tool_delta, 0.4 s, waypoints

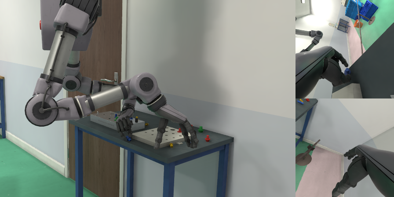R 96 342 1033, 5 98 -18, 96 1 29, 96, tips 15 -12 123, 26 105 124, 5 106 125, -16 106 122, -40 102 103. L -85 483 1576, 36 82 -45, 56 19 81, 12, tips 15 -27 124, 22 -66 126, 5 -43 74, -11 -40 66, -27 -37 59. Base. Camera 500, 1 18 98, 100 -3 0

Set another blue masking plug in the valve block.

R500500500500500501500 L500500500500500500495t500497500i500505500m500499499r500499499l500500500 B500500500
